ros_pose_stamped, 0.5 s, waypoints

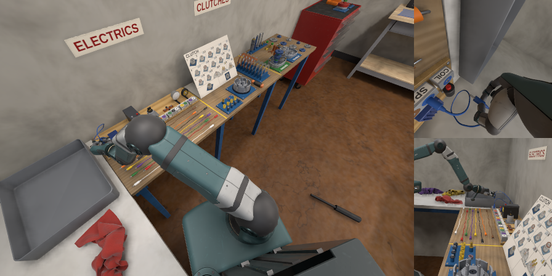R 610 512 977, 96 13 -23, -13 99 1, 0, tips 18 35 106, 20 56 108, 6 45 62. Base. Camera 10 151 1629, 56 -18 -81, -30 -95 0
pose: {position: {x: 0.6103, y: 0.5122, z: 0.9773}, orientation: {x: -0.048, y: 0.783, z: 0.044, w: 0.618}}
gripper: {position: 0.0001}
thumb: {thumb_x: 0.0177, thumb_y: 0.0355, thumb_z: 0.1060}
index: {index_x: 0.0200, index_y: 0.0559, index_z: 0.1083}
middle: {middle_x: 0.0064, middle_y: 0.0454, middle_z: 0.0623}
base: {forward: 0.0000, left: 0.0000, turn_left: 0.000}

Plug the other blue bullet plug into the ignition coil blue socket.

pose: {position: {x: 0.6112, y: 0.5120, z: 0.9341}, orientation: {x: -0.037, y: 0.780, z: 0.056, w: 0.622}}
gripper: {position: 0.0000}
thumb: {thumb_x: 0.0197, thumb_y: 0.0445, thumb_z: 0.1010}
index: {index_x: 0.0207, index_y: 0.0468, index_z: 0.1029}
middle: {middle_x: 0.0065, middle_y: 0.0453, middle_z: 0.0624}
base: {forward: -0.0001, left: 0.0000, turn_left: 0.000}
